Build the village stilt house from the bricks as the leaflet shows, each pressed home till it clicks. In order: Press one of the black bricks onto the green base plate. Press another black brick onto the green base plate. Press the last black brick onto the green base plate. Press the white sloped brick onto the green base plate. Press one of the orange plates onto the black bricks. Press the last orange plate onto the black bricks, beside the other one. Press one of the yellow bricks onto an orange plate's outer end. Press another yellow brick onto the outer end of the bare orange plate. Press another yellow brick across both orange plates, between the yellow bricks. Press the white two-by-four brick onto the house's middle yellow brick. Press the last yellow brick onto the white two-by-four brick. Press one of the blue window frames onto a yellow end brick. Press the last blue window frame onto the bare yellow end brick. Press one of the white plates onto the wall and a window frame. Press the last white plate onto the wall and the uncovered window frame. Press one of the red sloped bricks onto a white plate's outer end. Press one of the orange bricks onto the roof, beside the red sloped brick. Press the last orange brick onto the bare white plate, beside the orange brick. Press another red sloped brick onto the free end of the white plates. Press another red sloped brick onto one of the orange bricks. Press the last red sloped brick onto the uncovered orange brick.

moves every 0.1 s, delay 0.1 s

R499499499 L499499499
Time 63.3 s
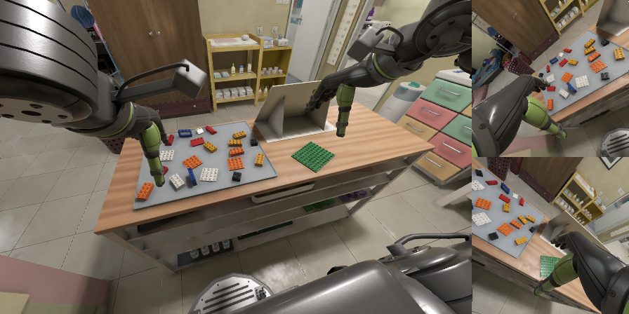C545 R554549334499600500472499596096t515488623i521606624m504606625r487607622l472604602e622525271 L462555305500600499528499404096t515512623i521394624m504394625r487393622l472396602e394511263 E484545

B501497498
B505491492
B510481485
B515472477
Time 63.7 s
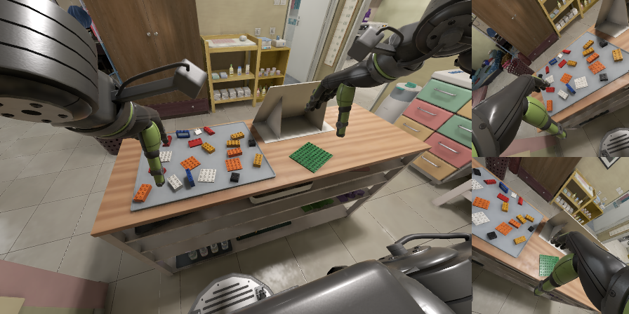C545 R555549335500600501472499596096t515488623i521606624m504606625r487607622l472604602e624525273 L462555305500600499528499404096t515512623i521394624m504394625r487393622l472396602e396511264 E484545

B518463470
B522456464
B525449460
B526445456
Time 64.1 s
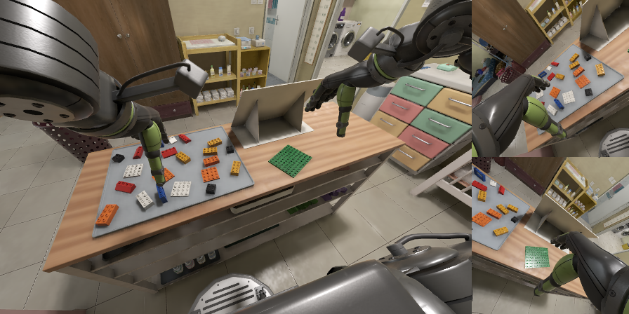C545 R554549334499600500472499596096t515488623i521606624m504606625r487607622l472604602e623525272 L462555305500600499528499404096t515512623i521394624m504394625r487393622l472396602e395511263 E484545

B527442453
B529440451
B529439451
B528440452
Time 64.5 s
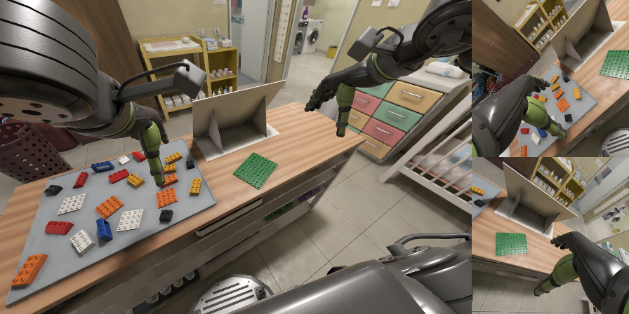C545 R554549334499600500472500596096t515488623i521606624m504606625r487607622l472604602e619525271 L462555305500600499528499404096t515512623i521394624m504394625r487393622l472396602e391511258 E484545

B526444455
B525448458
B522455463
B519462469
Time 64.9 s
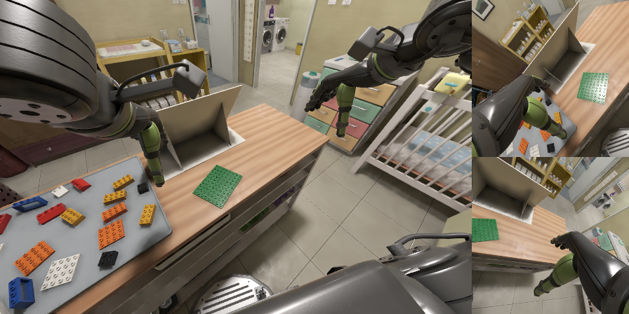C545 R554550334499600500472500596096t515488623i521606624m504606625r487607622l472604602e622525271 L462555304500600499528499404096t515512623i521394624m504394625r487393622l472396602e393511262 E484545

B515470475
B511478482
B507488490
hold
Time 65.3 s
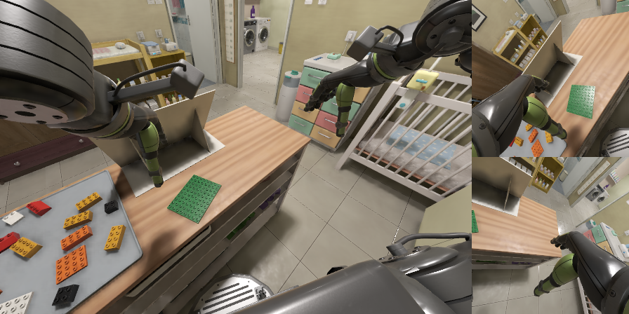C545 R554550334499600500472500596096t515488623i521606624m504606625r487607622l472604602e621524271 L461555304500600499528499404096t515512623i521394624m504394625r487393622l472396602e392511261 E484545

hold
hold
hold
hold
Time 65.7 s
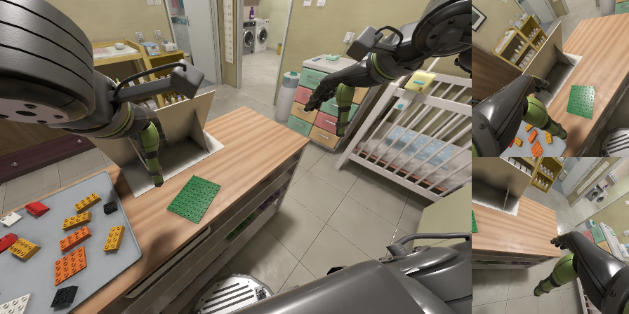C545 R554549334499600500472499596096t515488623i521606624m504606625r487607622l472604602e623525272 L462555305500600499528499404096t515512623i521394624m504394625r487393622l472396602e395511263 E484545

hold
hold
hold
hold
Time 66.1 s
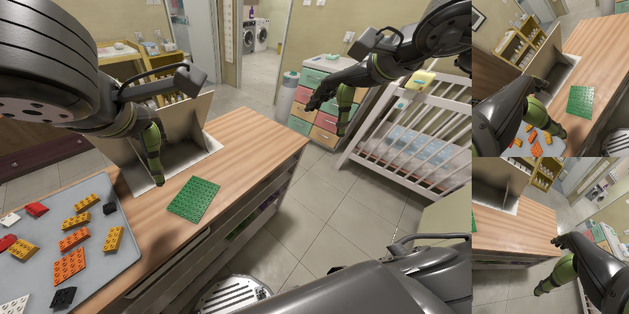C545 R554550334499600500472499596096t515488623i521606624m504606625r487607622l472604602e622525271 L462555305500600499528499404096t515512623i521394624m504394625r487393622l472396602e394511263 E484545

hold
E505500
E525501
E556502
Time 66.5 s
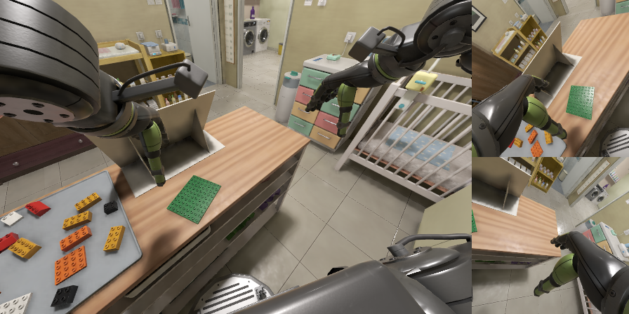C545 R557550333499600500475500597096t515488623i521606624m504606625r487607622l472604602e624525268 L464555306500600499526499403096t515512623i521394624m504394625r487393622l472396602e395511266 E485545

E589503
E615504
E628505
E625505
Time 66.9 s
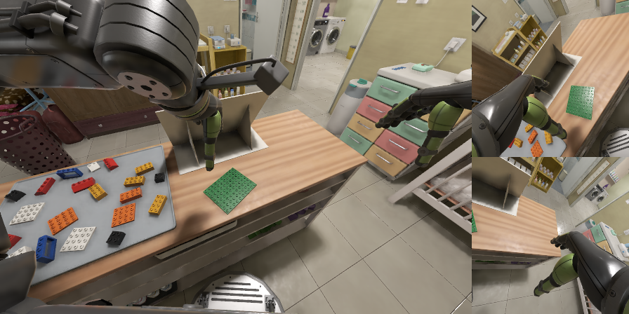C546 R596549299499600501518499598096t515488623i521606624m504606625r487607622l472604602e629525212 L500555314499600499482499402096t515512623i521394624m504394625r487393622l472396602e421511307 E511546

E606504
E574502
hold
hold
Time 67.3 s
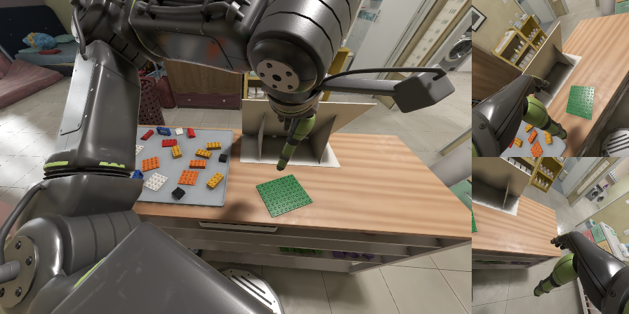C547 R615549259500600501553500585096t515488623i521606624m504606625r487607622l472604602e613524166 L532555308499600499447499415096t515512623i521394624m504394625r487393622l472396602e455511331 E532547

hold
hold
hold
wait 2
L498496505
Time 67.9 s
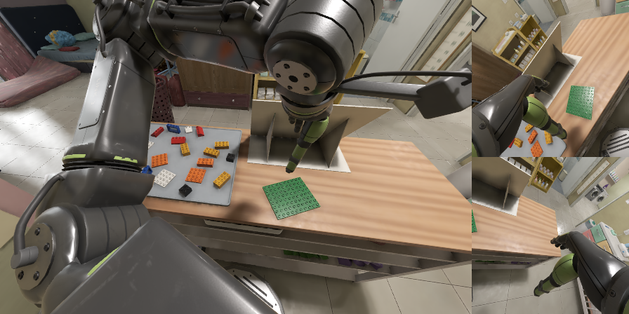C547 R616549257500600501555499584096t515488623i521606624m504606625r487607622l472604602e612524164 L533555307499600499445499416096t515512623i521394624m504394625r487393622l472396602e457511332 E533547

L498492511
L498490520499500498500
L498491530499501498500
L499491542499501497500
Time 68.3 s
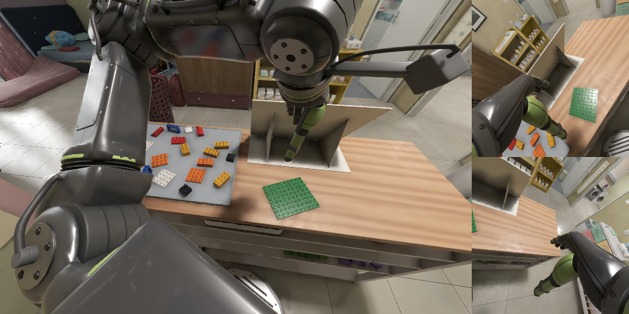C547 R616549257500600501555499584096t515488623i521606624m504606625r487607622l472604602e612524164 L533551316501600498445499417096t515512623i521394624m504394625r487393622l472396602e452514334 E533547

L500492551499501497500
L500492558498501497500
L501493561498501496500e484515504
L502495562499501496500
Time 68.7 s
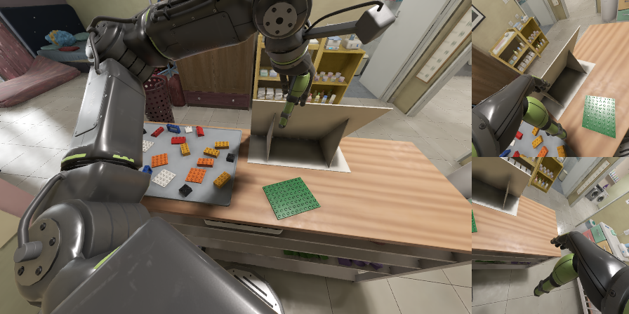C547 R616549257500600501555499584096t515488623i521606624m504606625r487607622l472604602e612524164 L534548340505600495443499418096t515512623i521394624m504394625r487393622l472396602e444521336 E533547

L503496563499501496500
L504497563499501496500
L505498562499501496500
L506500562499501496500e515507504
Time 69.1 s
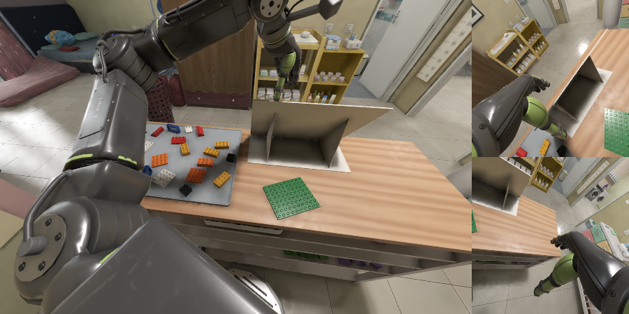C547 R616549257500600501555499584096t515488623i521606624m504606625r487607622l472604602e612524164 L536547367510599492442500419096t515512623i521394624m504394625r487393622l472396602e446527338 E533547

L507501561499501496500e522505504
L507503556499501497500e528505504
L507505549499501497500e530505503
L507507539500501497500
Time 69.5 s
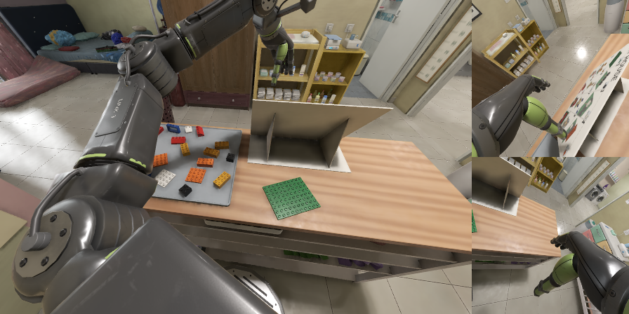C547 R616549257500600501555500584096t515488623i521606624m504606625r487607622l472604602e612524164 L539550392514598489441500420096t515512623i521394624m504394625r487393622l472396602e457529339 E533547

L505508529
L503508517500500498500
L502507508
hold
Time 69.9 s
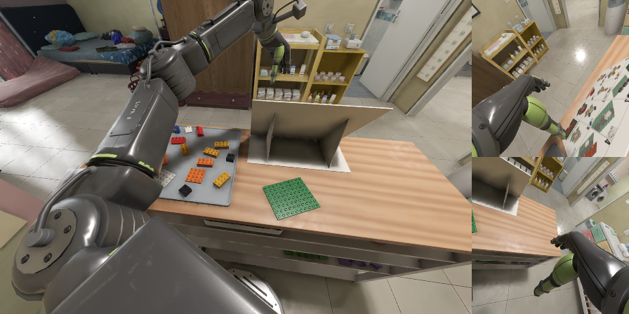C547 R616549256500600501555500584096t515488623i521606624m504606625r487607622l472604602e612525163 L540554401517598489440501420096t515512623i521394624m504394625r487393622l472396602e463531340 E533547

L500500499
L499499499
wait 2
Li499500500m500507500r500502500
Li497500500m500533494r500520501l501508504
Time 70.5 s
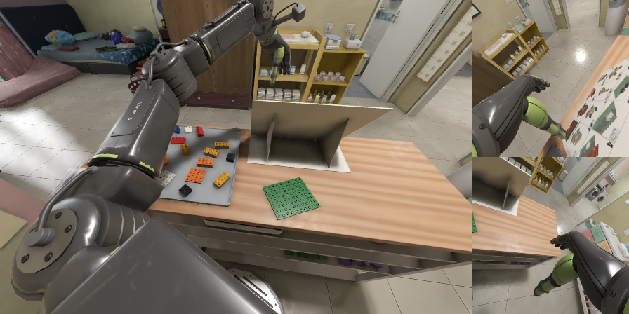C547 R616549257500600501555500584096t515488623i521606624m504606625r487607622l472604602e612525164 L540554401517598489440501420096t515512623i521394624m504394625r487393622l472396602e464532340 E533547

Li495500500m501555473r501552487l503537506
Li495500500m502550457r502562457l507561486
Lm502527461r502541447l506553460
Ll504526456
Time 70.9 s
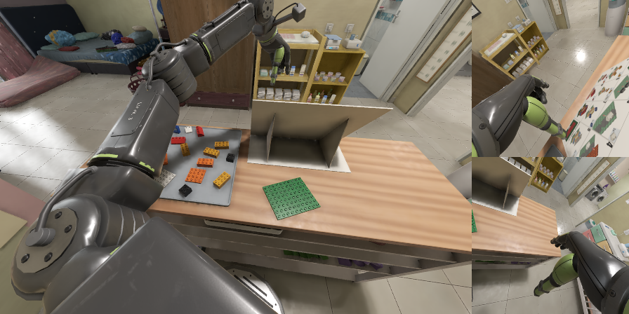C547 R616549256500600501555500584096t515488623i521606624m504606625r487607622l472604602e612525164 L541554401517598489440501420073t515512623i516395624m505453591r489456593l477449599e464532340 E533547

Lm500503492r501501488l500503474
Lm500500495r500500498l500500492
Lt500499501i500502501r500500497l501499495
R498502500501499500500 L496499499t500488502i500517502
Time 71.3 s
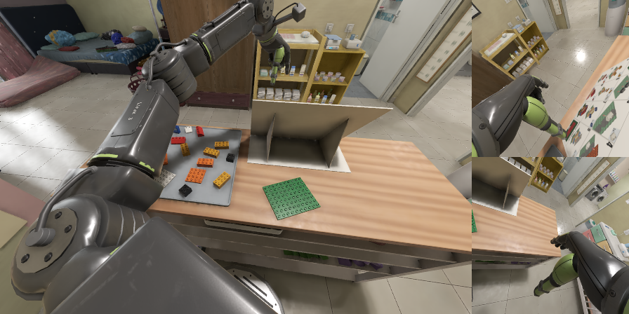C547 R616549257500600501555500584096t515488623i521606624m504606625r487607622l472604602e612525164 L541554401517598489440501420072t515512623i515395624m506457576r490460569l478462563e464532340 E533547

R497506502502498500500 L490498499500498500500t500487502
R495514504504497501500 L481499500500495501500t500487501i500512500l500500499
R492521506505495502500 L471502500501493501500i500509499
R489530509507493502500 L461507500501491501500i500511500
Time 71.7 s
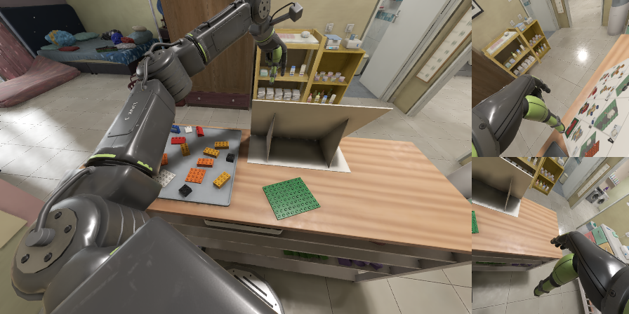C547 R614554258498600505552497586096t515488623i521606624m504606625r487607622l472604602e614532163 L535554401516598490444501417048t515497627i515412626m506456575r490460566l479461560e456532340 E533547

R488538511509492503500 L452511500501488501500t500497498i500511500e455504498
R487544513510491504500 L446515501500486502500t500491499i500505500
R486548514511490504500 L442516500500485502500t500489500i500503500
R486550515511489505500e490578504 L440518500500485502500t500499500
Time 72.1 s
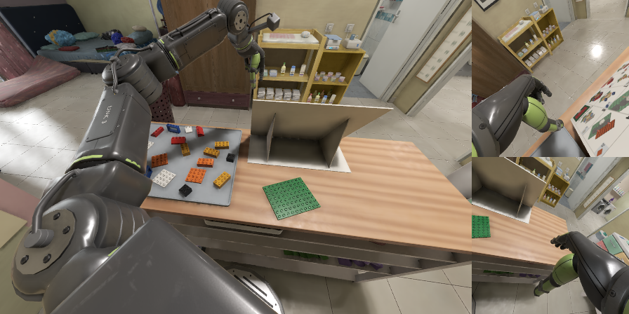C547 R610571264492598517541487590096t515488623i521606624m504606625r487607622l472604602e617561165 L514559402516599495461501408036t515491624i515423625m506456575r490460566l479461560e435536338 E533547

R486551514510490505500e481566499 L440518500500485502500t500494500i501510499m500500498r500499499l500500499
R487549512509491505500 L440518500500485502500t500496500i500501500m500500499r500499500l501500500
R489544511509492504500 L440519500500485502500
R492539509507494503500 L440520501500485503500t499497500m500500501
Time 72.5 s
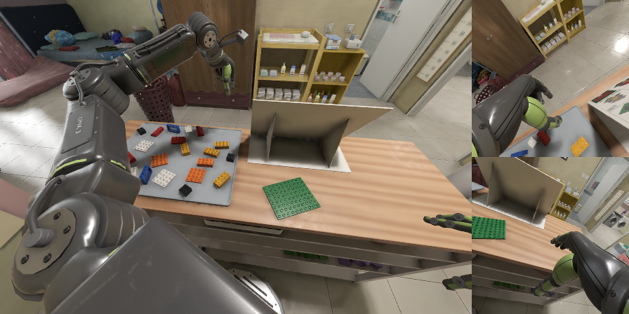C547 R604593271481594530528476593096t515488623i521606624m504606625r487607622l472604602e608586164 L488568402514599499483501401027t515484624i516428625m506456573r490460566l479461559e417541331 E533547

R494531506505496503500 L441519501500485503500t500498500
R497522503503497502500 L441520500500485502500i500499500
R499514501 L441520500500485502500
R499507500 L441520501499485502500
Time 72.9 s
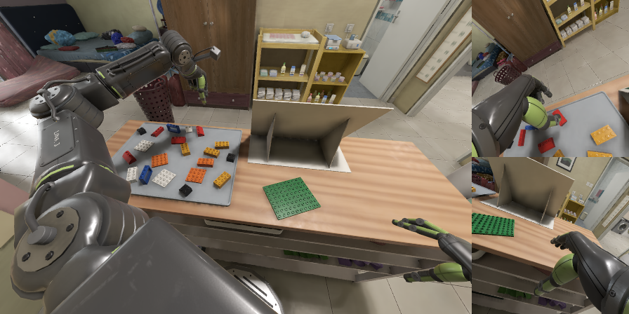C547 R602605274476591535524471593096t515488623i521606624m504606625r487607622l472604602e603593163 L462577403511599502506501400027t515482624i515425625m506456574r490459566l479461560e404546322 E533547

L442520501499485502500
L442521501499485503500
R501499499 L442521501499485503500
L442521501499485502500
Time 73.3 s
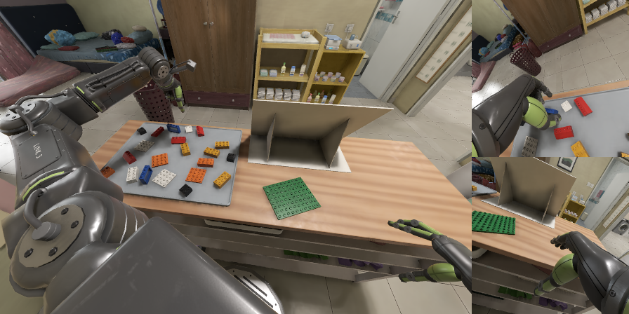C547 R602607274476591535524471593096t515488623i521606624m504606625r487607622l472604602e603593163 L436586403507600502528500404027t515482624i515424625m506456574r490459566l479461560e397549314 E533547

L443521501499485502500
L443521501499485502500
L443522501499485502500
L444522501499485502500
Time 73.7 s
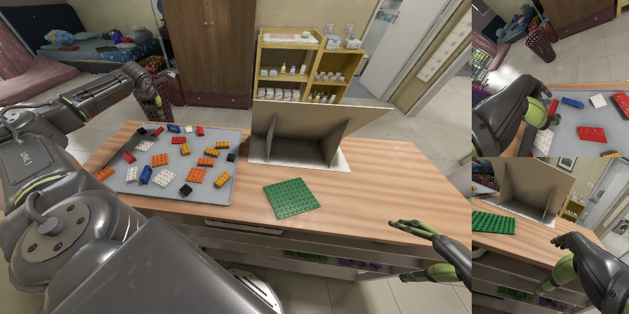C547 R602606274476591535524471593096t515488623i521606624m504606625r487607622l472604602e603593163 L410596404504600502549499413027t515482624i515424625m506456574r490459566l479461560e393551309 E533547

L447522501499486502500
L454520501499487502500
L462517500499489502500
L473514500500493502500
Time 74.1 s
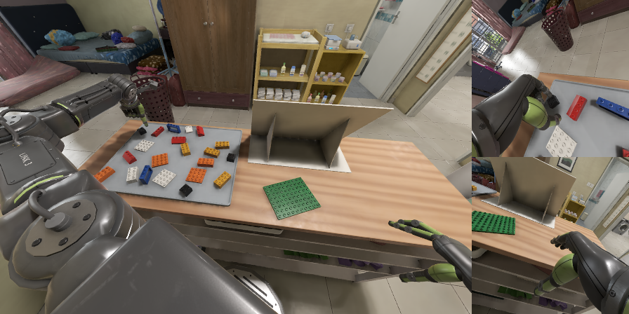C547 R602606274476591535524471593096t515488623i521606624m504606625r487607622l472604602e603593163 L388606404501600500566499425027t515482624i515424625m506456574r490459566l479461560e393551310 E533547

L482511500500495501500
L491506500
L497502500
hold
